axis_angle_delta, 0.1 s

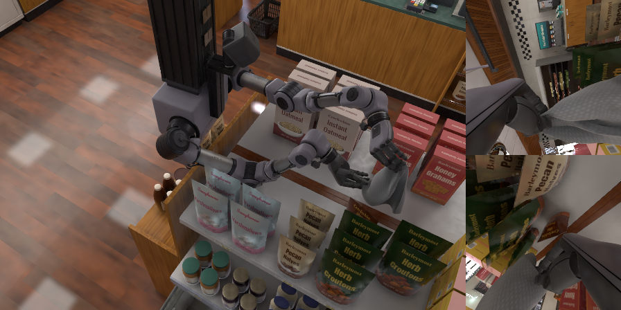R 707 -93 1593, 97 -15 17, 17 0 -99, 0, tips 15 35 125, 21 51 126, 5 50 127, -11 47 122, -28 48 109. L 768 -113 1756, 85 -34 -41, 28 94 -20, 1, tips 15 -38 125, 21 -54 127, 5 -55 127, -11 -47 121, -28 -49 110. Base. Camera 633 -967 2736, -26 55 -79, 90 43 0

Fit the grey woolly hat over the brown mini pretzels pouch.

right position: -0.9 0.0 -2.0; rotation: 0.17 0.98 -0.08 6.1; gripper: 0.0; thumb: 0.6 4.0 -2.1; index: -0.2 -2.5 -1.3; middle: 0.0 -1.5 -0.8
left position: -0.5 -0.2 -2.3; rotation: 0.27 0.96 0.00 5.7; gripper: 0.0; thumb: 0.6 -4.1 -2.3; index: -0.2 2.6 -1.3; middle: 0.0 1.4 -0.8; ring: 0.0 0.0 0.0; little: 0.0 0.0 0.0
base: 0.0 0.0 0.0
